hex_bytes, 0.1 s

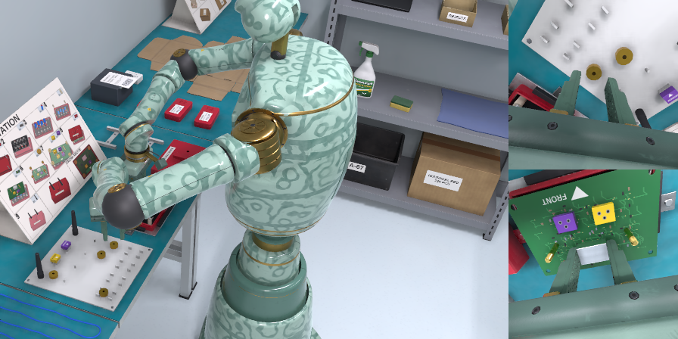R -226 1165 1371, 1 100 1, -30 1 -95, 35. L -265 1180 1192, 0 100 0, -98 0 -21, 33. Base. Camera 1226, 6 61 79, 100 -10 0

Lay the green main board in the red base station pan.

7FD809823800800800C5B800800800800800800B43800800800
